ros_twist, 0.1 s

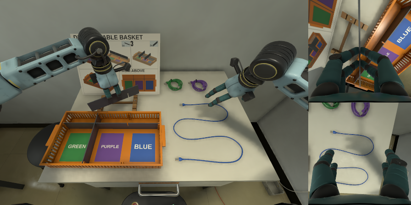R 466 -278 927, 33 -4 -94, 16 -98 9, 112, tips 19 -66 131, 19 66 131, -19 66 131, -19 -66 131. L 493 164 907, 3 -1 -100, -89 -45 -2, 0, tips 19 6 130, 19 -6 130, -19 -5 130, -19 7 130. Base. Head 0 52. Camera 129 0 1320, 62 0 -79, 0 -100 0

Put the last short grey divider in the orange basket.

right_twist: {linear: {x: 0.000, y: 0.000, z: 0.000}, angular: {x: 0.00, y: 0.00, z: 0.00}}
right_gripper: {position: 0.112}
right_thumb: {thumb_x: 0.000, thumb_y: 0.000, thumb_z: 0.000}
right_index: {index_x: 0.000, index_y: 0.000, index_z: 0.000}
right_middle: {middle_x: 0.000, middle_y: 0.000, middle_z: 0.000}
right_ring: {ring_x: 0.000, ring_y: 0.000, ring_z: 0.000}
left_twist: {linear: {x: -0.156, y: -0.054, z: -0.005}, angular: {x: -0.04, y: 0.00, z: 1.28}}
left_gripper: {position: 0.000}
left_thumb: {thumb_x: 0.000, thumb_y: 0.000, thumb_z: 0.000}
left_index: {index_x: 0.000, index_y: 0.000, index_z: 0.000}
left_middle: {middle_x: 0.000, middle_y: 0.000, middle_z: 0.000}
left_ring: {ring_x: 0.000, ring_y: 0.000, ring_z: 0.000}
cmd_vel: {linear: {x: 0.000, y: 0.000}, angular: {z: 0.00}}
head: {pan: 0.00, tilt: 0.00}
